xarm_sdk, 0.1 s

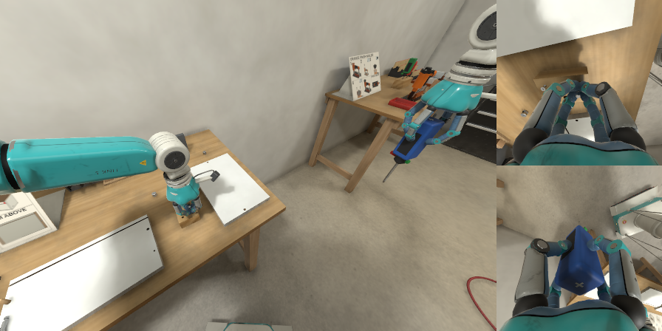R 536 -417 257, 1 0 -100, -33 94 0, 34, tips 0 -23 121, 23 0 121, 0 25 122, -24 0 122. L 435 184 53, 0 1 -100, -34 -94 -1, 2, tips 0 7 123, 7 0 123, 0 -9 123, -8 0 123. Base. Head 2 42. Camera 160 3 480, 74 3 -67, 3 -100 0
right.set_servo_cartesian([536.0, -417.1, 256.7, -180.0, 0.6, -160.5])
right.set_gripper_position(232)
right.move_thumb(0.0, -23.3, 121.1)
right.move_index(23.4, 0.0, 121.1)
right.move_middle(0.0, 24.6, 122.0)
right.move_ring(-24.4, 0.0, 121.7)
left.set_servo_cartesian([434.8, 183.9, 52.6, -179.2, 0.1, -19.8])
left.set_gripper_position(11)
left.move_thumb(0.0, 6.5, 122.6)
left.move_index(7.1, 0.0, 123.4)
left.move_middle(0.0, -8.6, 122.9)
left.move_ring(-7.7, 0.0, 122.9)
base.move(0.0, 0.0, 0.0)
head.move(2.0, 42.0)

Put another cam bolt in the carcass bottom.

right.set_servo_cartesian([535.8, -416.9, 257.9, -180.0, 0.6, -160.5])
right.set_gripper_position(133)
right.move_thumb(0.0, 14.8, 92.5)
right.move_index(-23.6, -1.0, 70.1)
right.move_middle(1.0, -24.4, 75.0)
right.move_ring(23.6, -1.0, 75.7)
left.set_servo_cartesian([434.7, 183.8, 77.2, -179.2, 0.1, -19.8])
left.set_gripper_position(0)
left.move_thumb(0.0, -0.3, 118.5)
left.move_index(-4.7, 0.0, 116.3)
left.move_middle(0.0, 3.4, 116.9)
left.move_ring(4.3, 0.0, 116.9)
base.move(0.1, 0.0, 0.0)
